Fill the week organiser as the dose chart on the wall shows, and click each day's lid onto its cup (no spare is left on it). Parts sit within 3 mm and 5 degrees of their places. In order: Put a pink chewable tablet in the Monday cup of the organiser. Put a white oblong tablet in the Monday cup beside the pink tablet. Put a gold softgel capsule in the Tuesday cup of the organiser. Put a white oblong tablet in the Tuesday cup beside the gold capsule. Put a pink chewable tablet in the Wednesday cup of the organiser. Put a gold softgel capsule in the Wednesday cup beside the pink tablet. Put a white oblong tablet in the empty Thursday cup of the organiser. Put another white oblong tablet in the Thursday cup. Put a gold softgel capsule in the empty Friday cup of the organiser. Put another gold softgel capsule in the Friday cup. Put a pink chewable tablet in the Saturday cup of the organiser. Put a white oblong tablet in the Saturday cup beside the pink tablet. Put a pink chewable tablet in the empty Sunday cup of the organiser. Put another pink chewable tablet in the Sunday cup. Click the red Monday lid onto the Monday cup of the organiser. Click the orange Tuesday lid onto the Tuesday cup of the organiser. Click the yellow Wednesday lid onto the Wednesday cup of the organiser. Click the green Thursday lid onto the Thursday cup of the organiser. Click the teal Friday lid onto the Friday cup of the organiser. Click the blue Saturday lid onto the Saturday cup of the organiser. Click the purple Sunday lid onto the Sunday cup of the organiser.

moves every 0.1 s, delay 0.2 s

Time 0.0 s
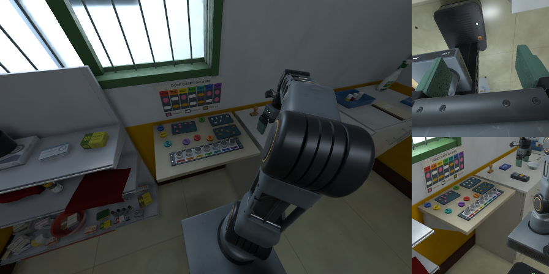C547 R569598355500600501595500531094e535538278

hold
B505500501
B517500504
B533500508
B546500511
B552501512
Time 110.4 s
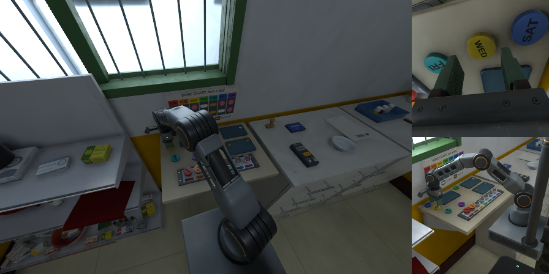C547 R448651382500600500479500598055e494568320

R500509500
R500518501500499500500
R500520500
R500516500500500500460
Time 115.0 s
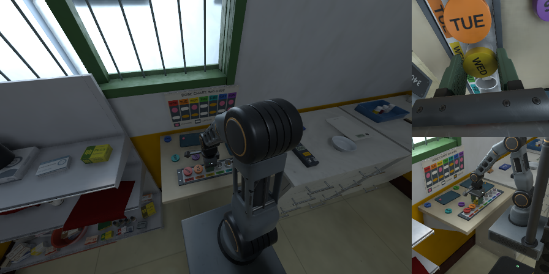C547 R504653345500600500478500598045e523541292

R500504500
hold
hold
R500501499
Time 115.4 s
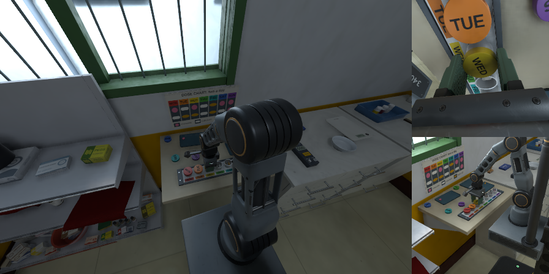C547 R504654345500600500478500598045e523541292

R500499499
hold
hold
R500501500
R500502500
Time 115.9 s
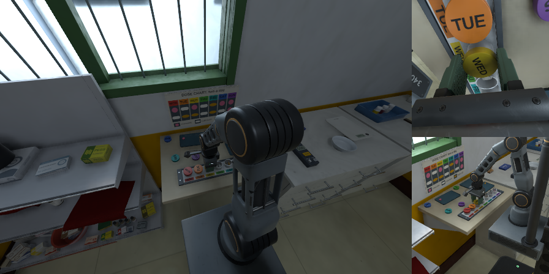C547 R504653344500600500478500598045e523541292

hold
hold
R499500500
hold
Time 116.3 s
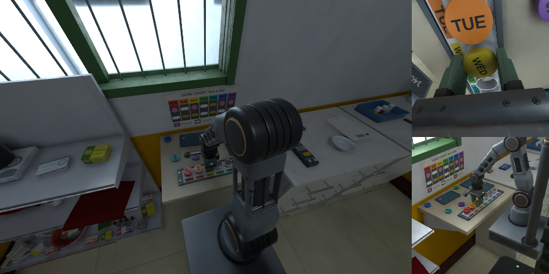C547 R504654344500600500478500598045e523541292

R500500500
R501500500
hold
R501500500
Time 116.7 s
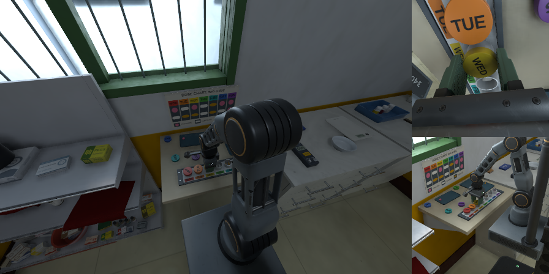C547 R504654344500600500478500598045e523541292

R501500501
hold
R500500501
R499500501
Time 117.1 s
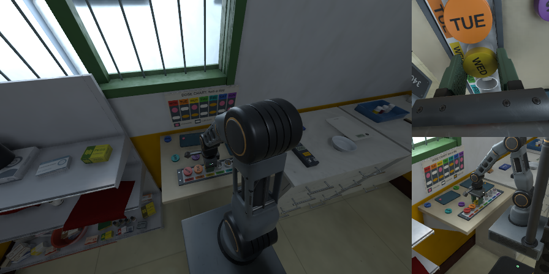C547 R504654345500600500478500598045e523541292

R499500500
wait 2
R500501499
hold
R500501500
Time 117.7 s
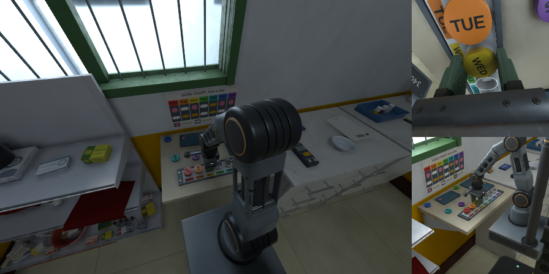C547 R504654345500600500478500598045e523541292

hold
hold
R500501500
R500503500500500500510
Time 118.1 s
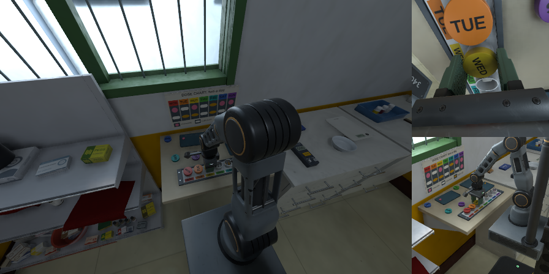C547 R504655344500600500478500598045e523541292

R500502500500500500508
hold
hold
hold
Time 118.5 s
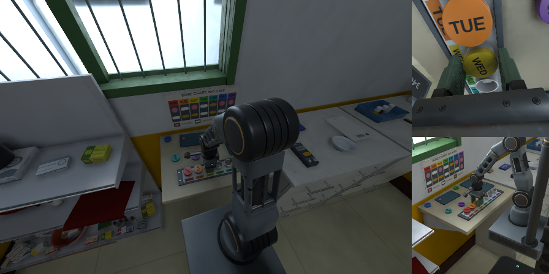C547 R504655345500600500478499598053e523541293

R501494500
R501488500500500500475
R500490500
hold
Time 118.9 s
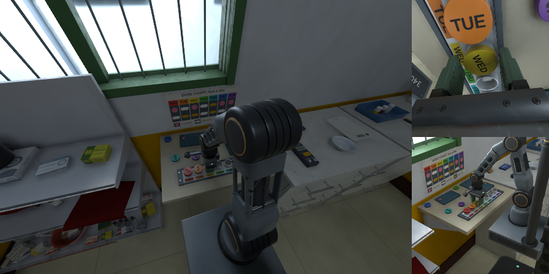C547 R504653344500600500478500598049e523541292

hold
R500501500
R500504500
R500508500
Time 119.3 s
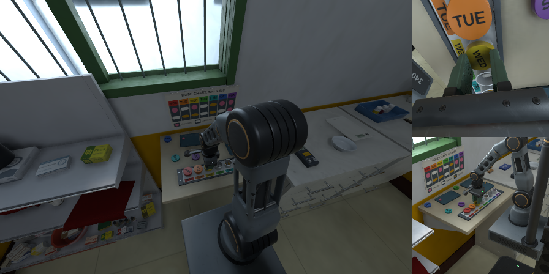C547 R504652344500600500478500598028e524540290

R500512500
R500516500
R500516500
R500515500
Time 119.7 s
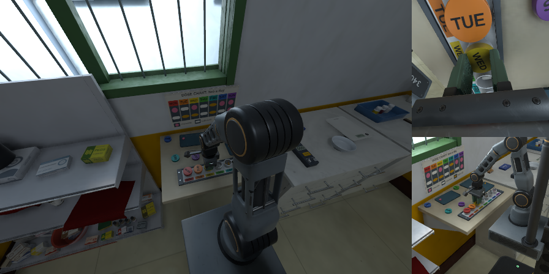C547 R504653345499600501478499598028e523541292

R500505500
R500496500
R500494499
hold
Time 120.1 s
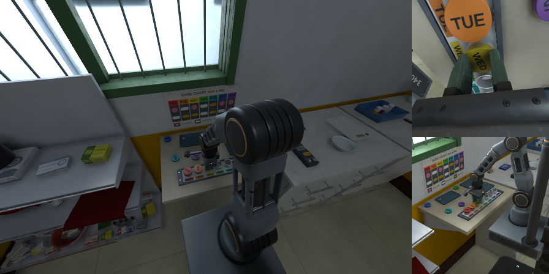C547 R504653345500600500478500598028e523541291

hold
R500499501
R501498502500502500527
R501494508500508500500
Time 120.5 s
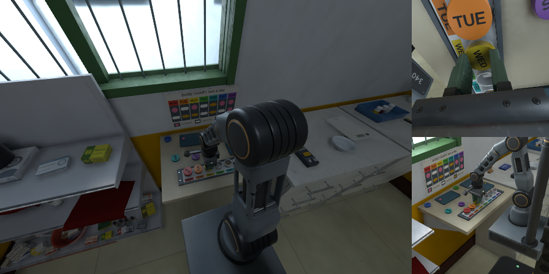C547 R504652344500600500478500598028e524540290

R502491517500516500500
R504493533500524500500
R505496548500530500500
R506499556500532500500
